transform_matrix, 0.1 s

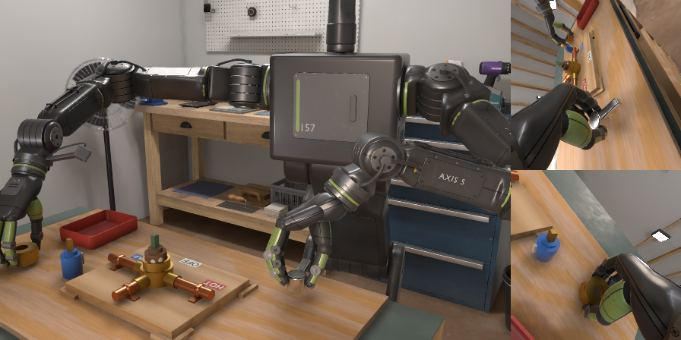R 527 -451 36, 0 0 -100, 98 18 0, 49, tips 15 15 124, 21 78 125, 4 80 125, -13 72 122, -28 75 109. L 454 50 52, 33 3 -94, -10 100 0, 25, tips 15 -28 124, 21 -69 125, 4 -67 125, -12 -63 122, -28 -65 109. Base. Camera 1094 258 405, -89 -39 -26, -40 92 -1
right matrix: -0.184 0.983 0.003 0.527 0.983 0.184 0.004 -0.451 0.004 0.004 -1.000 0.036; gripper: 0.049; thumb: 0.015 0.015 0.124; index: 0.021 0.078 0.125; middle: 0.004 0.080 0.125; ring: -0.013 0.072 0.122; little: -0.028 0.075 0.109
left matrix: -0.939 -0.096 0.331 0.454 -0.090 0.995 0.032 0.050 -0.332 0.000 -0.943 0.052; gripper: 0.025; thumb: 0.015 -0.028 0.124; index: 0.021 -0.069 0.125; middle: 0.004 -0.067 0.125; ring: -0.012 -0.063 0.122; little: -0.028 -0.065 0.109
base: 0.000 0.000 0.000

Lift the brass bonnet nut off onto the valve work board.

right matrix: -0.186 0.983 0.004 0.528 0.983 0.186 0.002 -0.450 0.002 0.004 -1.000 0.028; gripper: 0.034; thumb: 0.017 0.047 0.116; index: 0.020 0.060 0.122; middle: 0.004 0.068 0.123; ring: -0.013 0.071 0.122
left gripper: 0.010; thumb: 0.017 -0.045 0.120; index: 0.020 -0.056 0.121; middle: 0.004 -0.064 0.124
